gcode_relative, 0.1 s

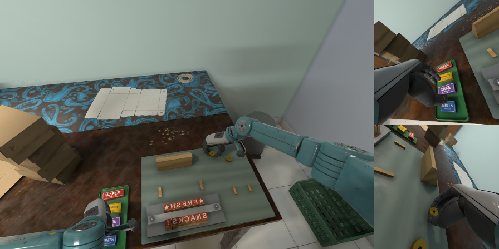R 550 -205 779, 0 0 -100, 54 84 0, 20, tips 15 29 124, 23 65 125, 6 64 125. L 326 191 840, 0 0 -100, -91 -42 0, 40, tips 15 -19 124, 24 -75 126, 6 -75 125. Base. Camera 129 -14 1421, 69 -12 -72, -18 -98 0

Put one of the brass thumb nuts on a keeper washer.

T1 G91 G1 X-1.6 Y2.1 Z14.1 A0.0 B0.0 C0.3 S5.2
T2 G91 G1 X0.0 Y0.0 Z0.0 A0.0 B0.0 C0.0 S40.1
